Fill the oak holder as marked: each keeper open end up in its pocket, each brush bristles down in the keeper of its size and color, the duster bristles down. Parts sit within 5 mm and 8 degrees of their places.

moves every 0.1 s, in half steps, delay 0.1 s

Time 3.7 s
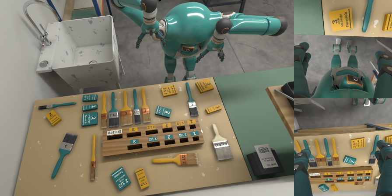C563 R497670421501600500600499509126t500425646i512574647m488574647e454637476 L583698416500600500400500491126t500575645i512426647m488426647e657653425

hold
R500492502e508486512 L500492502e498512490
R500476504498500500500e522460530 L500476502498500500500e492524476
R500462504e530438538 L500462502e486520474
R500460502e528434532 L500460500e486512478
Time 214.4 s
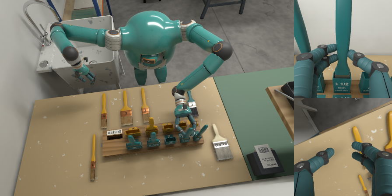C563 R399709392500600500597500478034t500474645i512525646m488525646e360667454 L539709307510507401401503490016t500517645i512482646m488484646e582655389

Lt500488496i500509498m500510497
Lt500501500i500501500m500501500
Lt500501500i500499500m500499500
Lt500502500i500497500m500497500
Lt500503499i500496499m500496499
Lt500506500i500494500m500493500
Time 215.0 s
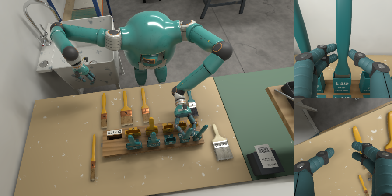C563 R399710392500600500597500478034t500474645i512525646m488525646e360667454 L539710307510507401401503490021t500519645i512479647m488482647e582655389

Lt500506500i500496500m500494500
Li500498500
hold
hold
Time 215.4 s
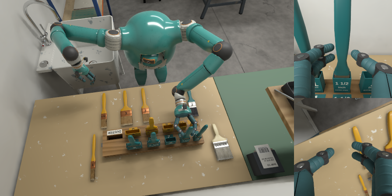C563 R399709392500600500597500478034t500474645i512525646m488525646e360667454 L539710307510507401401503490033t500525645i512475646m488476647e582655389

L498498510
L498494526
L496488542
L494486554e502478510
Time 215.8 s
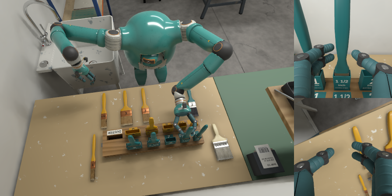C563 R399709392500600500597500478034t500474645i512525646m488525646e360667454 L538709310510507401401503490034t500526645i512475646m488475647e583654390

L498486556502498504500t500502500i500499500m500499500
L506486548504494512500
L518488532510488530500m500499500
L532496516520478558500
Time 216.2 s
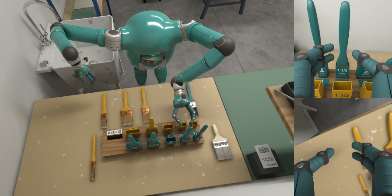C563 R399709392500600500597500478034t500474645i512525646m488525646e360667454 L538706321512509401401499488035t500527645i512474646m488475647e585650393

L540502506526470578500
L544504502527464588500
L546506500525458590500
L548512498525452588500e548508532
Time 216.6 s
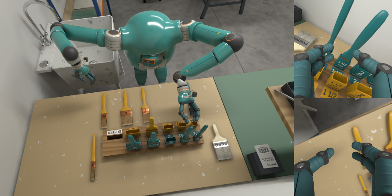C563 R399709392500600500597500478034t500474645i512525646m488525646e360667454 L546707324520534408419454465036t500528645i512474646m488474647e597651399

L550514498522446584500e540510528
L552516496522442582500e536512526
L556520496522438578500
L558520496522434574500
